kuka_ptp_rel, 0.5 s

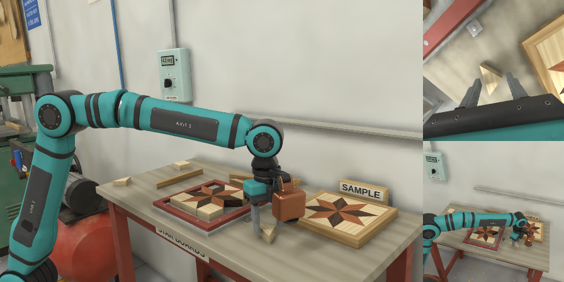R joints 31 19 83 0 77 57, 736 -404 882, 0 0 -100, 100 4 0, 54. Camera 397 -1138 1291, 26 94 -22, 96 -29 -7

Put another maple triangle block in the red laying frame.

PTP_REL {A1 0.03, A2 0.01, A3 -0.17, A4 0.05, A5 0.32, A6 -0.04}
GRIP(26.5)
